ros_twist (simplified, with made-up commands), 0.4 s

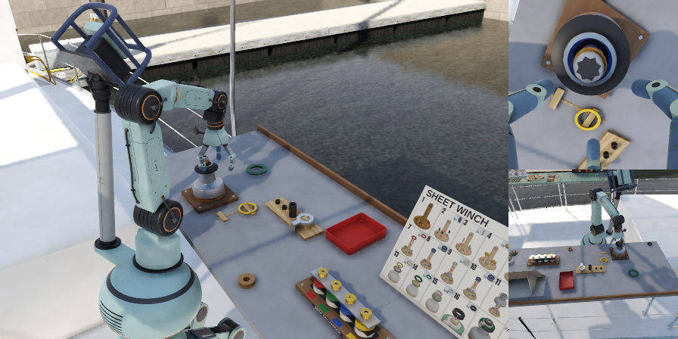R 287 37 161, -1 3 -100, 93 -36 -2, 95, tips 0 -56 146, 48 28 146, -48 28 146. Base. Camera -743 -1010 941, 67 56 -49, 62 -78 -5

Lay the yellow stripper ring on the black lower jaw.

twist: {linear: {x: 0.010, y: -0.187, z: -0.152}, angular: {x: -0.02, y: 0.02, z: 0.00}}
gripper: {position: 0.096}
thumb: {thumb_x: 0.000, thumb_y: 0.000, thumb_z: 0.000}
index: {index_x: 0.000, index_y: 0.000, index_z: 0.000}
middle: {middle_x: 0.000, middle_y: 0.000, middle_z: 0.000}
cmd_vel: {linear: {x: 0.000, y: 0.000}, angular: {z: 0.000}}
